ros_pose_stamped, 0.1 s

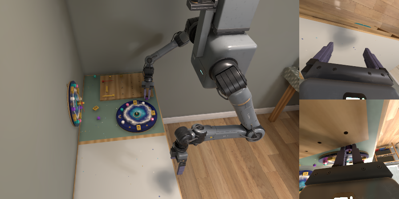R 307 -321 21, 15 59 -79, -97 24 -1, 21. L 246 348 171, 9 18 -98, -7 98 18, 94. Base. Camera 499 887 1233, -12 -69 -71, -99 15 3
right_pose: {position: {x: 0.3067, y: -0.3212, z: 0.0215}, orientation: {x: -0.583, y: 0.745, z: 0.197, w: 0.258}}
right_gripper: {position: 0.0208}
left_pose: {position: {x: 0.2457, y: 0.3484, z: 0.1710}, orientation: {x: -0.033, y: 0.994, z: 0.090, w: 0.049}}
left_gripper: {position: 0.0940}
base: {forward: 0.0000, left: 0.0000, turn_left: 0.000}

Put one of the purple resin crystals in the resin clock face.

right_pose: {position: {x: 0.3067, y: -0.3212, z: 0.0285}, orientation: {x: -0.583, y: 0.745, z: 0.197, w: 0.258}}
right_gripper: {position: 0.0000}
